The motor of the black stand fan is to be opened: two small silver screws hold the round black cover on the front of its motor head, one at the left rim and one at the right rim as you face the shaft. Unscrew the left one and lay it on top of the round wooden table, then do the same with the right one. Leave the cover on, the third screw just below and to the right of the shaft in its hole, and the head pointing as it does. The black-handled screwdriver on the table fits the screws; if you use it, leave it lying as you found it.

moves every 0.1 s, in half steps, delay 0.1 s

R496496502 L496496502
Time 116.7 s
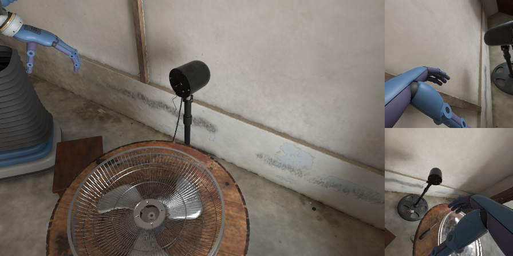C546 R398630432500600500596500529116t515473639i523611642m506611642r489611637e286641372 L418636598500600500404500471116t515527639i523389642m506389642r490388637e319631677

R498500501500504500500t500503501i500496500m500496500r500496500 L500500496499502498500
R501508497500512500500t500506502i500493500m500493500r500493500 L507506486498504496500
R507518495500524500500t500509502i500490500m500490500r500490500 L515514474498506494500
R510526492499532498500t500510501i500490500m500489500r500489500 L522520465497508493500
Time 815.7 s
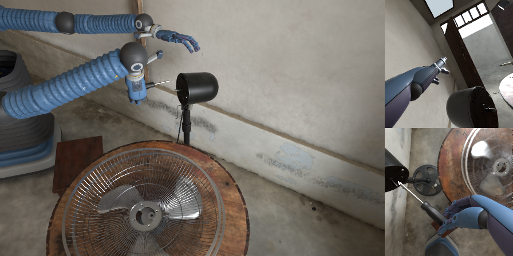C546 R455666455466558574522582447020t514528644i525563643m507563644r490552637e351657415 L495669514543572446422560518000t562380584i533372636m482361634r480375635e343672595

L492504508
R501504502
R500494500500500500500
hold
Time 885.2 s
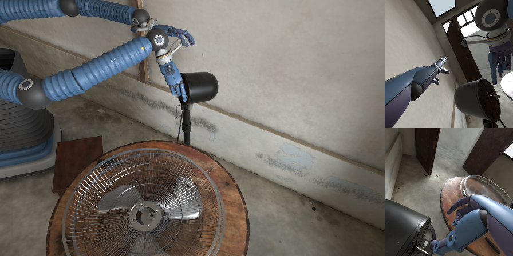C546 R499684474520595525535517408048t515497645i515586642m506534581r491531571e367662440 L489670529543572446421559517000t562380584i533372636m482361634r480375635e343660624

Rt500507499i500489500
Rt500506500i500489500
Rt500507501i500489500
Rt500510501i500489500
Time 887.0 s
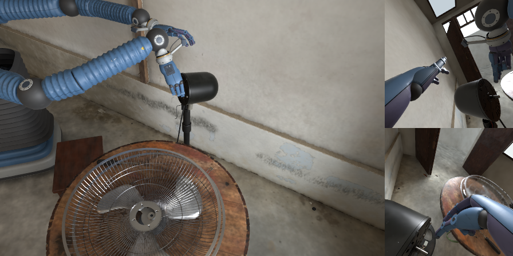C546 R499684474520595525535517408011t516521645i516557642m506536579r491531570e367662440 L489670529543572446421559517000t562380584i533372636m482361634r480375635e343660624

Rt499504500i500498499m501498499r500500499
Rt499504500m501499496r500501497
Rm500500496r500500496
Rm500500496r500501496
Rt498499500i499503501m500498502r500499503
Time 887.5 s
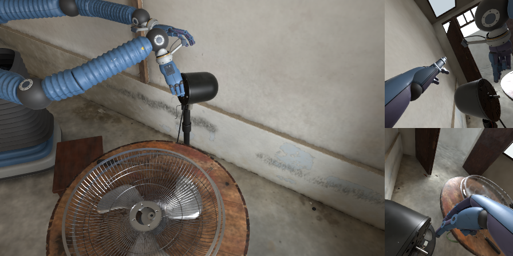C546 R499684474520595525535517408008t516523645i516555641m506536578r491532567e367662440 L489670529543572446421559517000t562380584i533372636m482361634r480375635e343660624

Rt499503500i500499500m500498501r500500503
Rt499501499i500503501m500498503r500499504
Ri500502501m500499502r500500502
hold
hold
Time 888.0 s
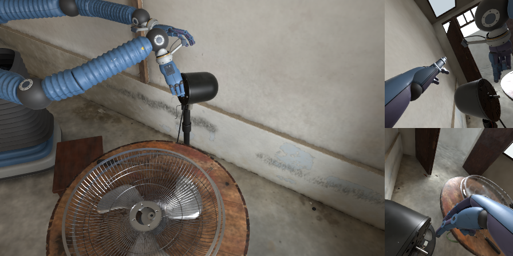C546 R499684474520595525535517408007t516524644i516558642m506535580r491531570e367662440 L489670529543572446421559517000t562380584i533372636m482361634r480375635e343660624

Rm500499501
hold
R498496501t499499499
R498498501
R499500503m500500501
R499502503
R502506504
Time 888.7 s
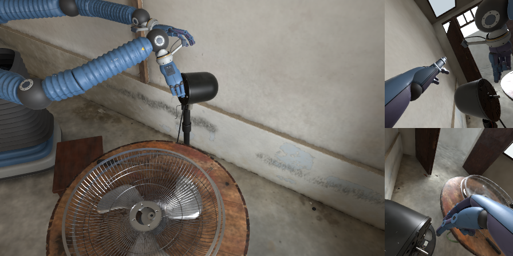C546 R499685474520595525535517408006t517526644i516559642m506535580r491531571e367662440 L489670529543572446421559517000t562380584i533372636m482361634r480375635e343660624

R504510505m500499501
R507512506
R507514506
R506512504
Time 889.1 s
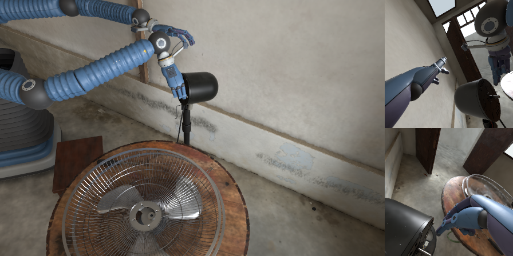C546 R501688475519595525535517408006t517526644i516559642m506535581r491531571e368663441 L489670529543572446421559517000t562380584i533372636m482361634r480375635e343660624

R506512504
R506508504
R503506503
R501504502
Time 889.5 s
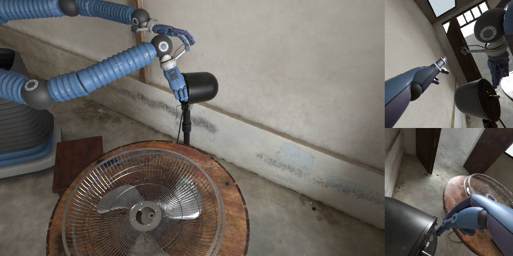C546 R503692476519595525535517408006t517526644i516559642m506535581r491531571e369665443 L489670529543572446421559517000t562380584i533372636m482361634r480375635e343660624

hold
R499498503
Rm500500501
hold
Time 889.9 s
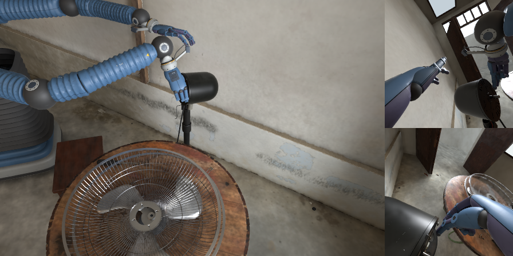C546 R503693476520595525535517408006t517526644i516559642m506535581r491531571e369665444 L489670529543572446421559517000t562380584i533372636m482361634r480375635e343660624

hold
Rt499498498
hold
Rt499497498
hold
R496494502
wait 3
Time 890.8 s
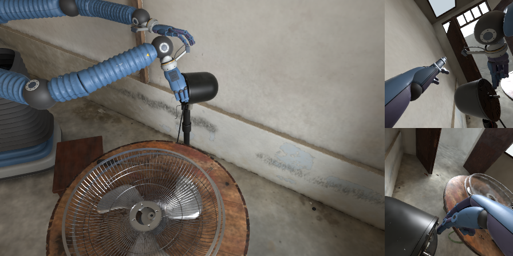C546 R503693476520595524535517408003t517529644i516559642m506535581r491531571e369665444 L489670529543572446421559517000t562380584i533372636m482361634r480375635e343660624

hold
R499496503t498494499
R504496505
R505496507
R505494507
hold
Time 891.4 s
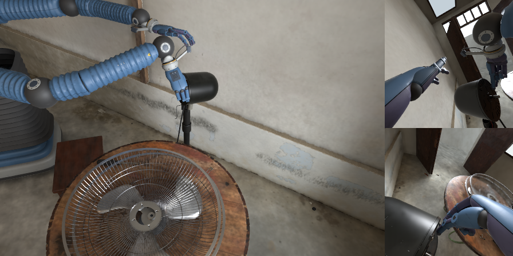C546 R504693477519595525535517408005t517527644i516559642m506535581r491531571e370665445 L489670529543572446421559517000t562380584i533372636m482361634r480375635e343660624

hold
hold
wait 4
R497494503
hold
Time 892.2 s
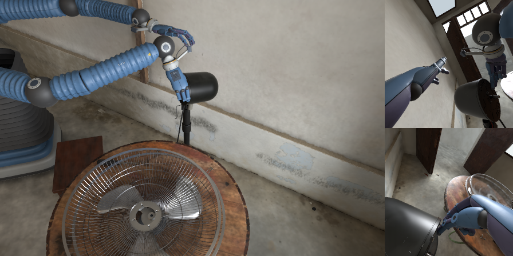C546 R505693477520595524535517408005t516527644i516559642m506535581r491531571e370665446 L489670529543572446421559517000t562380584i533372636m482361634r480375635e343660624

hold
hold
R498496501502496499500t499495499
R498496501502492499500t498494498
R498496501502490499500t498493498
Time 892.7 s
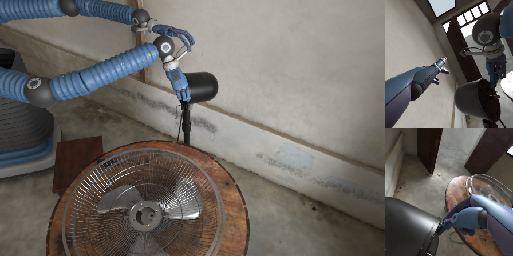C546 R505693477519595526536517408005t516527644i516559642m506535581r491531571e370665446 L489670529543572446421559517000t562380584i533372636m482361634r480375635e343660624

R498494501500490500500t498493498
R498494501500494500500t499495498
Rt500496498
Rm500500501
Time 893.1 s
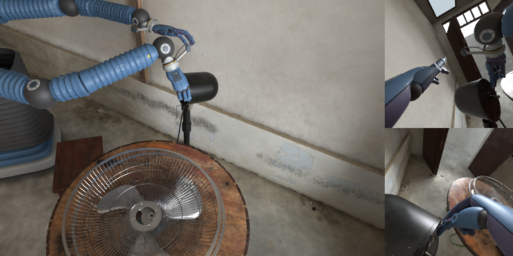C546 R505693477518595527541518411004t516528644i516559642m506535581r491531571e370665445 L489670529543572446421559517000t562380584i533372636m482361634r480375635e343660624

Rt499495498
Rt498493498
Rt498492498
Rt498491498
Rt498491498
Rt499494498
Rt499503498i499496500
Rt499505498i499495500
Rt499505498i499494500
Rt499498498i500494499
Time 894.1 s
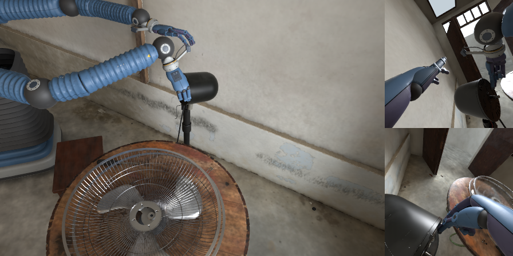C546 R505693477518595527541518411000t516532644i515556643m506536582r491531571e370665445 L489670529543572446421559517000t562380584i533372636m482361634r480375635e343660624

Ri500494499
Rt499502499i501497499m500499500
Rt499507498i501494497m500500498r500501498
Rt499508498i501494497m500500497r500500496
Rm500500497r500500496
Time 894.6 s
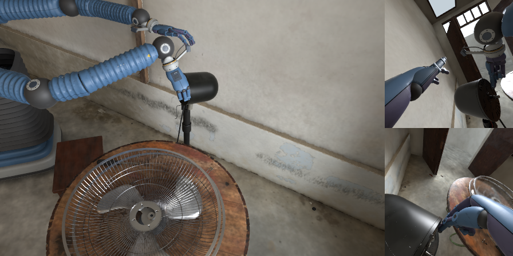C546 R505693477518595527541518411000t516534644i515552642m506536582r491531570e370665445 L489670529543572446421559517000t562380584i533372636m482361634r480375635e343660624

Rt500506499m500500497r500500496
Ri501496499m500500496r500501496
Rt500506500i501494499
Rm500500496r500501497
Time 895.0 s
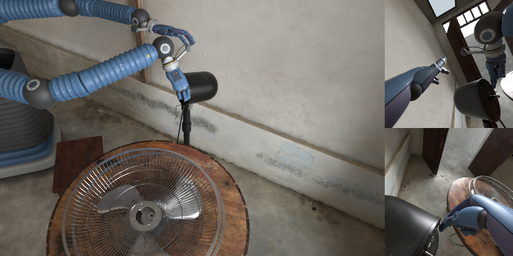C546 R505693477518595527541518411000t515537643i515550641m506537580r491532565e370665445 L489670529543572446421559517000t562380584i533372636m482361634r480375635e343660624

Rr500501497
Ri500495498m501500496r500501497
Rr500501498
R496496502r500501499
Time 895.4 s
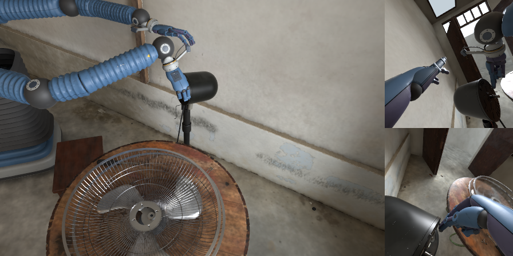C546 R505693477518595527541518411000t515536644i516549642m506537579r491533561e370665445 L489670529543572446421559517000t562380584i533372636m482361634r480375635e343660624

Rm500500496
L494496500
hold
Rm500500496
Rt498494500i501502500
hold
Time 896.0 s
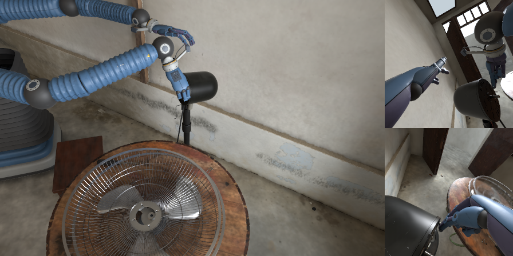C546 R505693477518595527541518411000t516536644i515548642m506537578r491534560e370666444 L489670529543572446421559517000t562380584i533372636m482361634r480375635e343660624

hold
Rt498495500i501502500
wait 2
Rt498496500i501502500
hold
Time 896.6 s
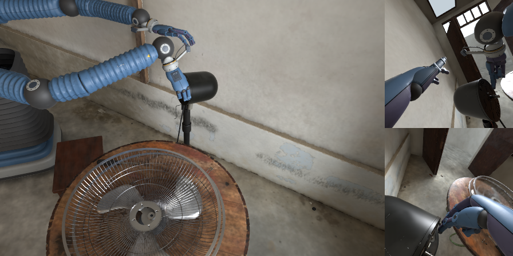C546 R505693477518595527541518411000t515532644i517551642m506537577r491534560e370666444 L489670529543572446421559517000t562380584i533372636m482361634r480375635e343660624

Ri501502500
Ri501502500
hold
Ri501502500
hold
Rt498499500i501502500
Ri501503501
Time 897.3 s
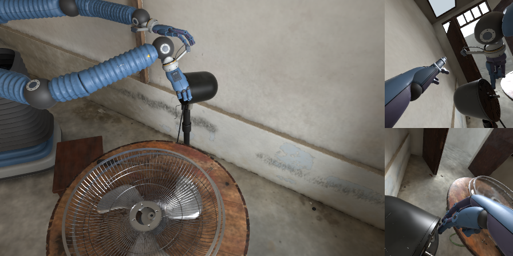C546 R505693477518595527541518411000t515531644i519555642m506537577r491534560e370666444 L489670529543572446421559517000t562380584i533372636m482361634r480375635e343660624

hold
hold
Ri501501500
hold
hold
Ri501500500
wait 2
R498494501500504500500
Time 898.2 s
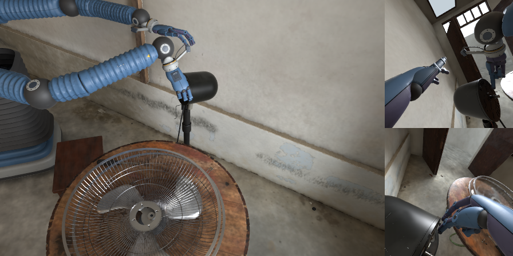C546 R505693477518595527541518411001t515531644i522559642m506537577r491534560e370666444 L489670529543572446421559517000t562380584i533372636m482361634r480375635e343660624

R499494503499508498500
R498496505497512499500
R497498503497512499500
R497496503497510499500
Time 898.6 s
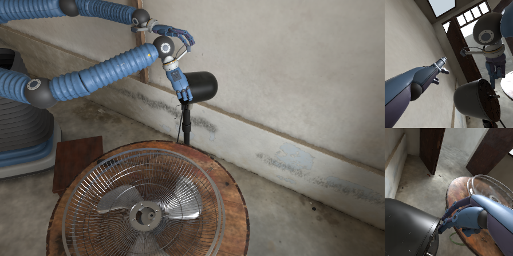C546 R505693477520595525537517409001t515531644i522559642m506537577r491534560e370665446 L489670529543572446421559517000t562380584i533372636m482361634r480375635e343660624

R499496503498510501500
Rt498497500
hold
hold
